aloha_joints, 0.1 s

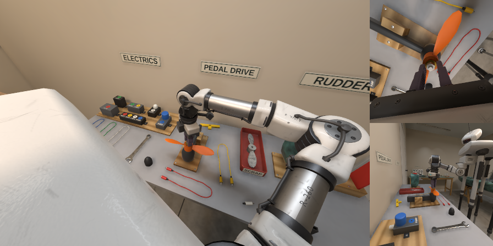R joints 12 106 -86 114 -73 88 129, 546 318 154, 0 -1 -100, -46 -89 1, 26. Torso joints 600. Base. Camera 233 57 601, 57 51 -64, 67 -74 0
[0.215, 1.855, -1.494, 1.983, -1.280, 1.536, 2.250, 0.24, 0.600, 0.000, 0.000, 0.000]

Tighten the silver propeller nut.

[0.212, 1.815, -1.468, 1.986, -1.311, 1.573, 1.801, 0.24, 0.600, 0.000, 0.000, 0.000]
